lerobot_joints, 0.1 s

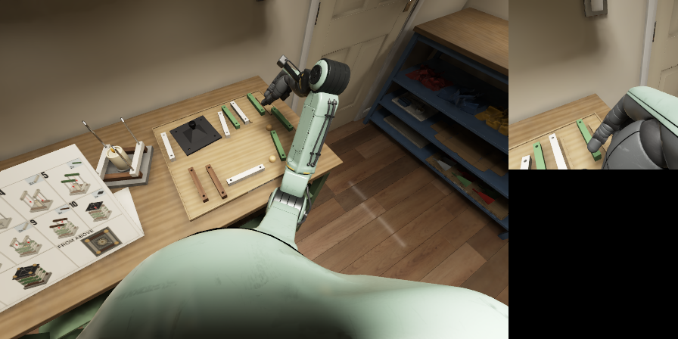R joints 41 38 109 37 -105 30, 641 -256 173, 32 54 -77, 84 -55 -3, 12, tips 19 34 148, 21 79 150, 8 52 89, -14 48 79. Torso joints 510. Base. Camera 97 -24 628, 52 -18 -83, -33 -95 0
{"j1.pos": 40.9, "j2.pos": 37.8, "j3.pos": 109.5, "j4.pos": 36.8, "j5.pos": -105.3, "j6.pos": 30.2, "grip.pos": 11, "thumb_x.pos": 19.4, "thumb_y.pos": 34.0, "thumb_z.pos": 148.1, "index_x.pos": 20.7, "index_y.pos": 78.9, "index_z.pos": 150.1, "middle_x.pos": 8.3, "middle_y.pos": 52.2, "middle_z.pos": 89.1, "ring_x.pos": -13.6, "ring_y.pos": 48.2, "ring_z.pos": 79.3, "t1.pos": 510.2, "forward.pos": 0.0, "left.pos": 0.0, "turn_left.pos": 0.0}

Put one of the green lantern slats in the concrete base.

{"j1.pos": 41.7, "j2.pos": 34.7, "j3.pos": 114.9, "j4.pos": 30.3, "j5.pos": -106.0, "j6.pos": 34.7, "grip.pos": 11, "thumb_x.pos": 19.2, "thumb_y.pos": 34.1, "thumb_z.pos": 148.1, "index_x.pos": 20.5, "index_y.pos": 78.6, "index_z.pos": 150.1, "middle_x.pos": 8.2, "middle_y.pos": 52.3, "middle_z.pos": 89.3, "ring_x.pos": -13.6, "ring_y.pos": 48.3, "ring_z.pos": 79.0, "t1.pos": 510.2, "forward.pos": 0.0, "left.pos": 0.0, "turn_left.pos": 0.0}
